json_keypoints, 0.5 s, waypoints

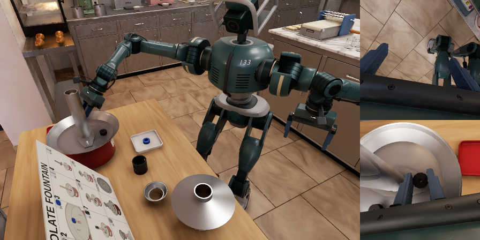R 617 -419 151, 68 -18 -71, -25 -97 0, 26. L 279 359 151, 0 0 -100, 0 -100 0, 110. Base. Camera 1003 349 668, -66 -47 -58, -56 83 -2
{"right": {"points": [534.9, -397.4, 236.3, 622.4, -396.7, 151.2, 610.9, -440.9, 151.2]}, "left": {"points": [278.6, 359.2, 270.7, 279.1, 294.0, 150.9, 279.1, 424.0, 150.6]}, "base": [0.0, 0.0, 0.000]}

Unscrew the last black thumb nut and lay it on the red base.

{"right": {"points": [507.5, -376.3, 235.3, 594.7, -376.3, 150.0, 583.6, -418.9, 150.0]}, "left": {"points": [278.5, 358.9, 271.0, 279.0, 293.7, 151.1, 279.0, 423.7, 150.8]}, "base": [-0.1, 0.0, 0.000]}
